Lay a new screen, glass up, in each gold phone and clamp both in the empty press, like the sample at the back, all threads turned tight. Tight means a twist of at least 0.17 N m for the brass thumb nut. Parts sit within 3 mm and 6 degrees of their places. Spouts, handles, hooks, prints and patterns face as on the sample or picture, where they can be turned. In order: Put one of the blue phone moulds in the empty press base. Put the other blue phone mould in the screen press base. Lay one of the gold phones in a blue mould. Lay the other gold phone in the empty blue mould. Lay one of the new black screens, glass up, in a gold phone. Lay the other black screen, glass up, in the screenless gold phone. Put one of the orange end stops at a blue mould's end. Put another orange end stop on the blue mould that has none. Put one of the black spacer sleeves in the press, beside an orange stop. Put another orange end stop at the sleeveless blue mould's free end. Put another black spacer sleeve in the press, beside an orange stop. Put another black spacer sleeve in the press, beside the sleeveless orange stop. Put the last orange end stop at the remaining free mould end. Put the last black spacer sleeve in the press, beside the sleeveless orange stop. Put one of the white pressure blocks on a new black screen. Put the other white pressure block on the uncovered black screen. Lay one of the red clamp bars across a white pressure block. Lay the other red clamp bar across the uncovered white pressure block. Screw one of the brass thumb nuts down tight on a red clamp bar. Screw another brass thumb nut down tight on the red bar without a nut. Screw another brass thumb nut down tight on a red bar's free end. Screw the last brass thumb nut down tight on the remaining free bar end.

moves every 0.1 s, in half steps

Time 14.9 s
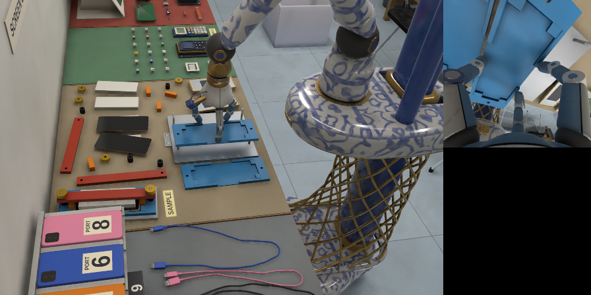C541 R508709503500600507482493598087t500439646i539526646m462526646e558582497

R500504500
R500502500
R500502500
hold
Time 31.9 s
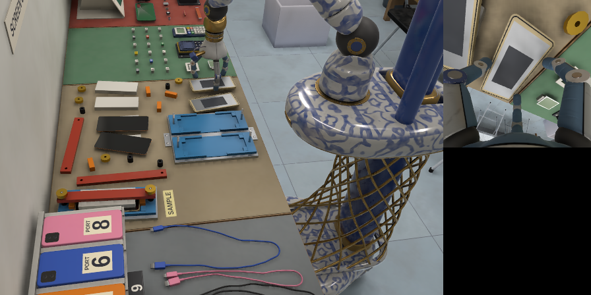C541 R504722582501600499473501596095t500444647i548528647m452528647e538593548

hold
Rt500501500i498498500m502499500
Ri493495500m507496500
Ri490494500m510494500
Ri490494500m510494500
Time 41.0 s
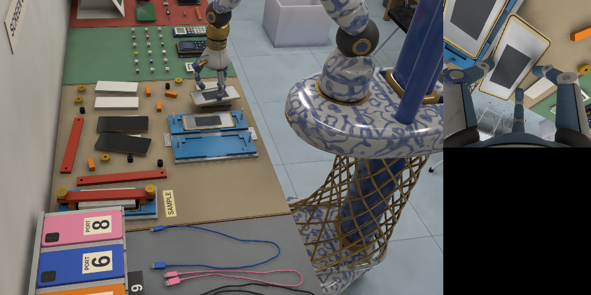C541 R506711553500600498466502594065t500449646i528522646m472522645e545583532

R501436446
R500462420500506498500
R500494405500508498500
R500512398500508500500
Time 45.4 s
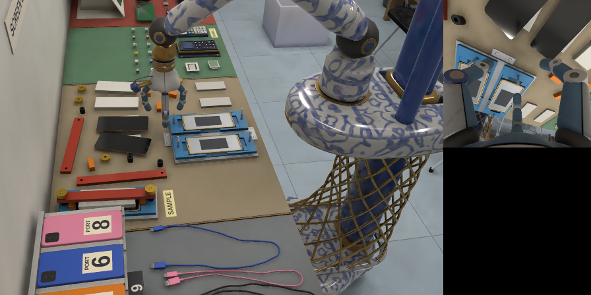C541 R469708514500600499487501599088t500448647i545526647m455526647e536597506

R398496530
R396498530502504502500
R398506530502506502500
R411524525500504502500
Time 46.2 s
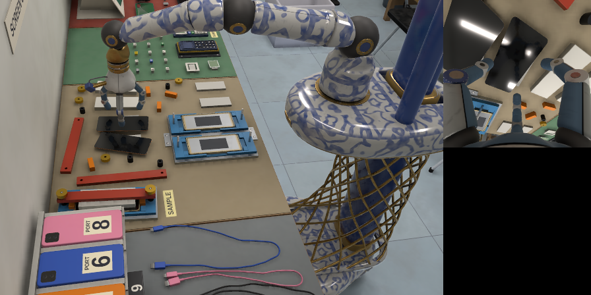C541 R439718522501600500492500600089t500447647i546527647m454526647e517632518

hold
hold
hold
hold
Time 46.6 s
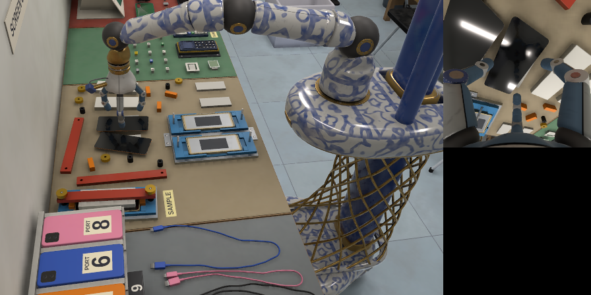C541 R439718522500600500492500600089t500447647i546527647m454526647e517632518

R498506498498498500500
R498512498
R500514500
R500516500
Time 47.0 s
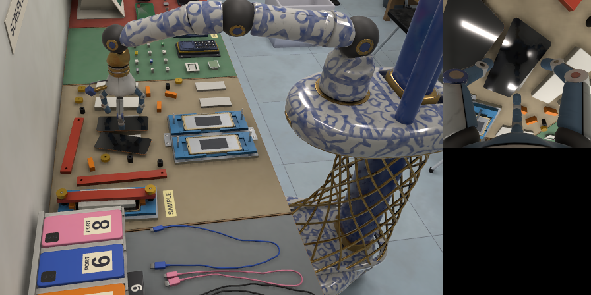C541 R439721522500600499491501600089t500447647i546527647m454526647e517634519

R500514500
R500510500
R500504500
hold
Rt500503500i498498500m503499500
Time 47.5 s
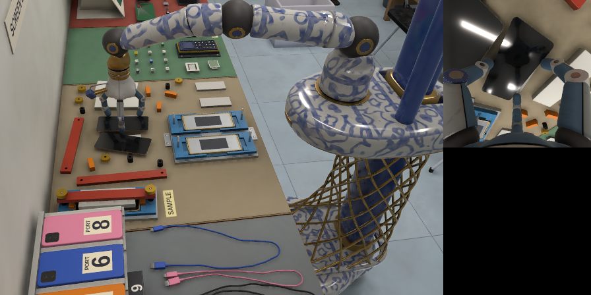C541 R439723522500600499491501600089t500447647i546527647m454526646e516635519

Rt500508500i493496500m508496500
Rt500512500i490494500m511494500
Rt500512500i490494500m501500500
Rt500500499i498498500m503499500
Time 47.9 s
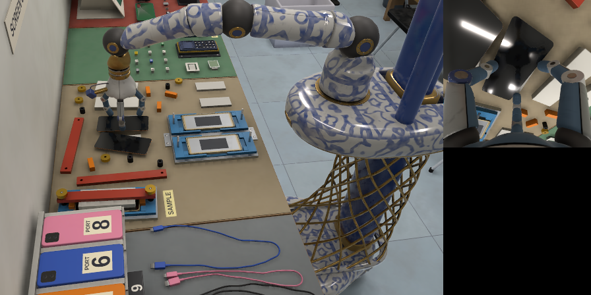C541 R439723522500600499491501600079t500455647i539525647m455526647e516635519

Rt500500499i498497499m505498499
hold
hold
hold
hold
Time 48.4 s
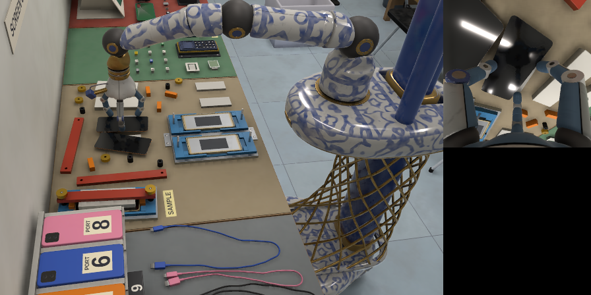C541 R439723521500600499491501600077t500453646i538523646m459524646e516635519

R500490500
R500476500
R502460500
R508450499
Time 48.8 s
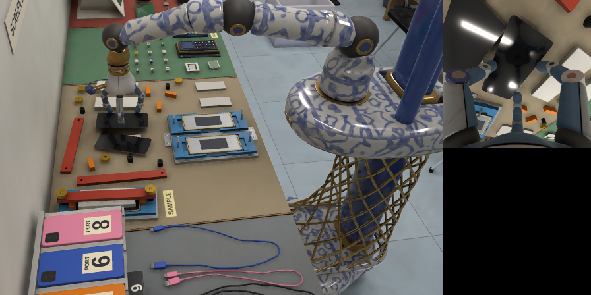C541 R439718521500600499491501600076t500453646i538523646m460524646e517632518

R531444491
R558444482500498498500
R581460476500496498500e549398455
R591478473
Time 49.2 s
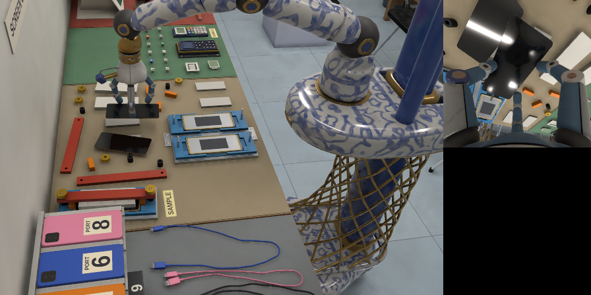C541 R451707518500600499489501599076t500453646i538523646m460524646e525612512

R595490471500496498500
R597496472
R597498472500496498500
R595498471500496498500
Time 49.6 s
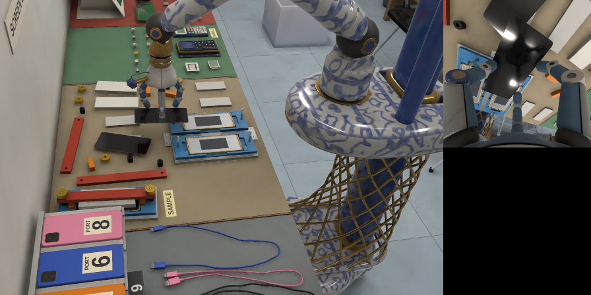C541 R472706513500600499487501599076t500453646i538523646m460524646e537596505

R596498469500496498500
R598498470500496498500
R597502472500496498500
R591510473500496498500
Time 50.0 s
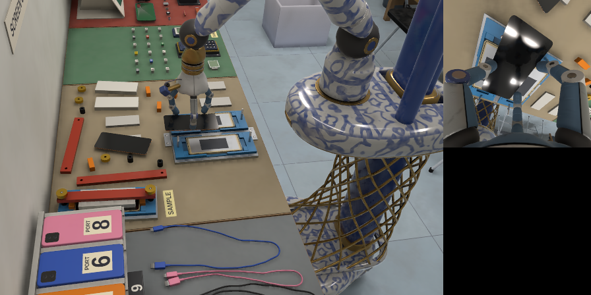C541 R493706507500600499484501599076t500453646i538523646m460524646e550584503

R575530477500496498500
R554544483
R529544491500498498500
R508534497
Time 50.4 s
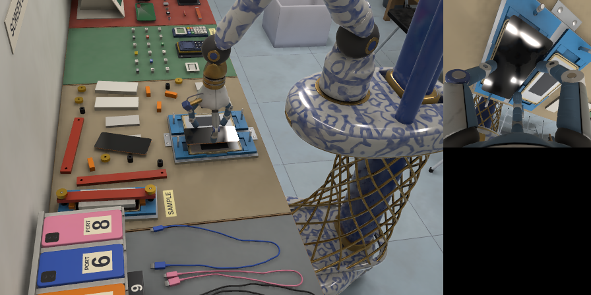C541 R506714503500600499482501598076t500453646i538523646m460524646e551584501

R502518500
R500506500
hold
hold
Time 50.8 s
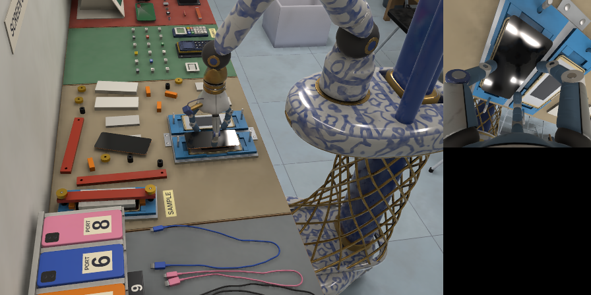C541 R506716503501600499482501598076t500453646i538523646m460524646e550585501

R504506496502500502500
R509510495506500503500
R509510495
R504508496
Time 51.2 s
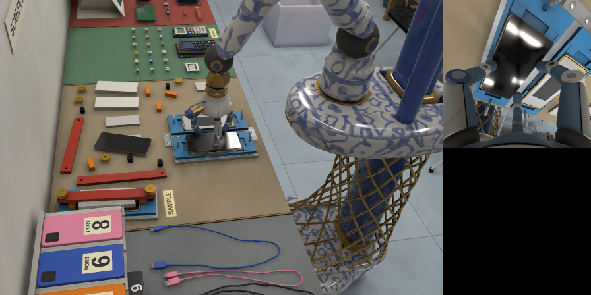C541 R507718502500600502482498598076t500453646i538523646m460524646e550586499

hold
R500500500
hold
R502500498
hold
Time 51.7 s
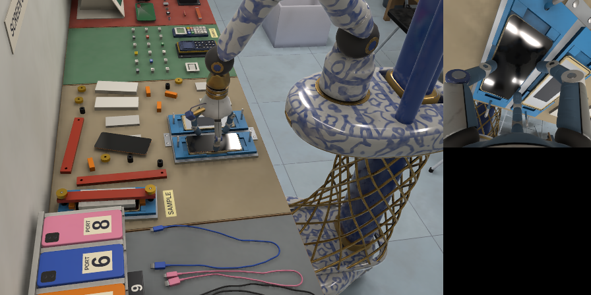C541 R508719502499600502482498598076t500453646i538523646m460524646e550586498

R502500498i500499500
Rt500499500i502500500m499500500
Rt500495501i506502501m495502501
Rt500492501i509504501m493503501
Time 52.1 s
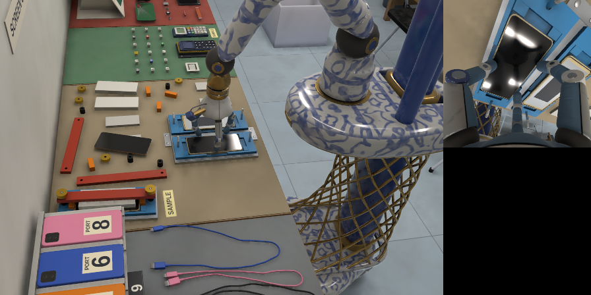C541 R508719502499600502482498598077t500453646i539523646m460524646e550586498

Rt500493500
hold
hold
hold
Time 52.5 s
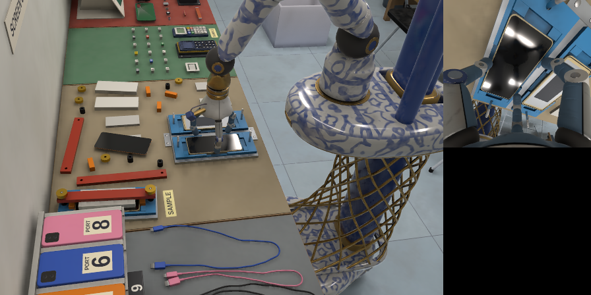C541 R508719502499600502482498598092t500445647i547527647m453527647e550586498

R498490500
R492480501500502500500t500502500i499499499m501499499
R474480501500504500500t500505500i495497500m505497500
R452486499500506500500t500501500i499500500m501500500
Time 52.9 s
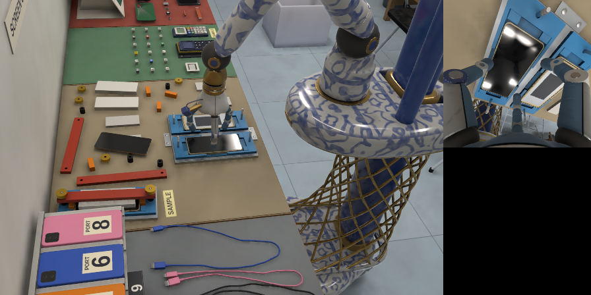C541 R505716502499600502483498599089t500447647i546526647m454526647e551586498

R428492499500510500500
R410494499498514500500i502501500m498501500
R402498498498516500500
R400500500500516502500
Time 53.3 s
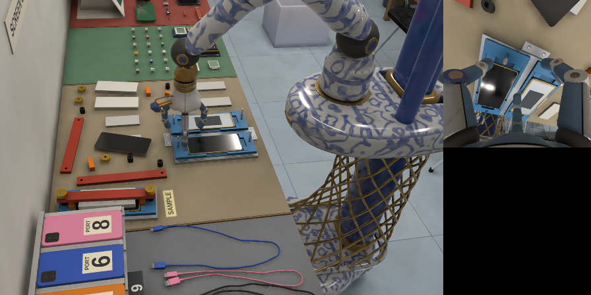C541 R487715501501600501493499600090t500447647i546526647m454526647e543594497

R400500498500516502500
R400500498498516502500
R400502500498514502500
R400502500498514502500
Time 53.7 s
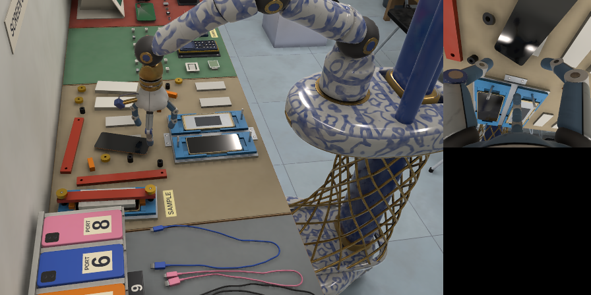C541 R462715500501600501506499600090t500447647i546526647m454526647e532608497

R404504498498516502500
R416508498498514502500
R444514498498508502500
R472518499500504502500
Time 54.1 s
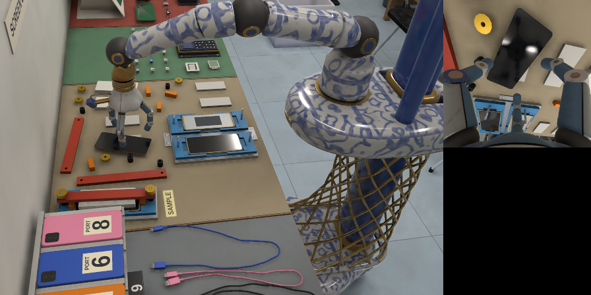C541 R447717499501600500514500599090t500447647i546526647m454526647e522625502

R488512501
hold
R498502500
hold
hold
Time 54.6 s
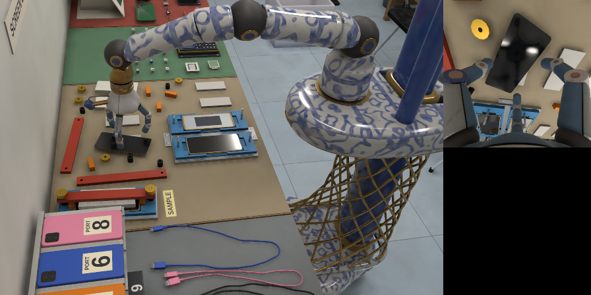C541 R445719499500600500514500599090t500447647i546526647m454526647e521628503

hold
R502504500
R502512498
R500516498
R500516500
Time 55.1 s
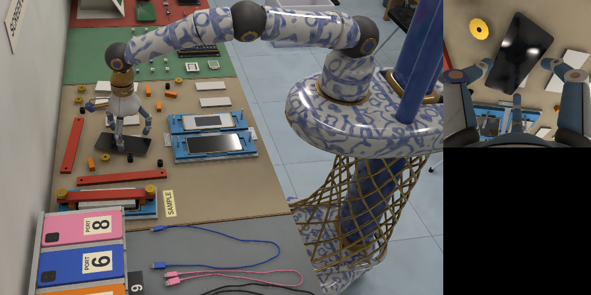C541 R446721499500600500514500599090t500447647i546526647m454526647e521629503

R500514500
R500510500
hold
hold
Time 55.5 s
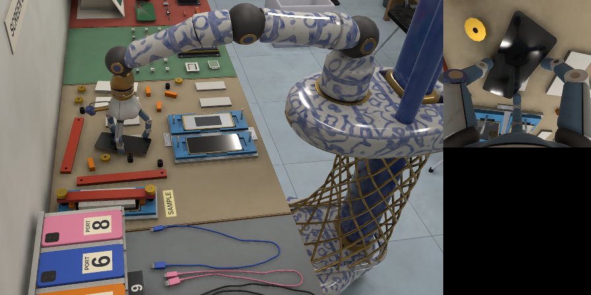C541 R446723499500600500514500599090t500447647i546526647m454526647e521630503

Rt500503500i498499500m502499500
Rt500509500i493496500m507496500
Rt500512500i490494500m510494500
Rt500499500i490494500m510494500
Rt500501500i498499500m502498500
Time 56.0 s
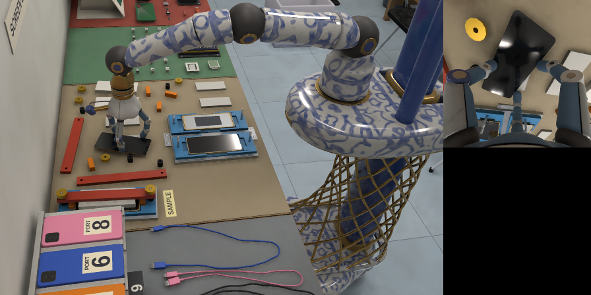C541 R446723499500600500514500599075t500452647i538522647m462522647e521630503

Rt500504499i497497499m503498499
Rt500507499i498498499m502499499
R500502500i497498499
Rt500506500
hold
